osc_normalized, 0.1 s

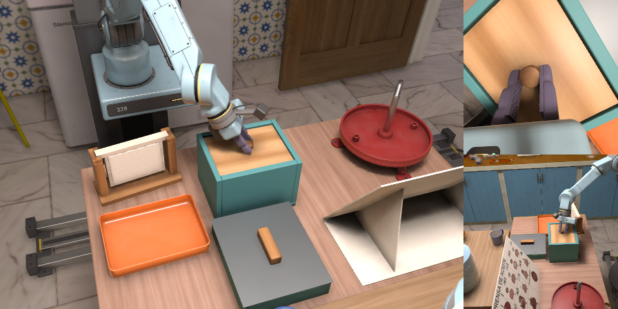R 655 188 159, 23 49 -84, 91 -41 1, 23. Base. Camera 1419 -116 878, -70 25 -67, 31 95 2

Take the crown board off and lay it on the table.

[-0.001, 0.001, 0.021, 0.000, 0.000, 0.000, 0.63, 0.000, 0.000, 0.000]
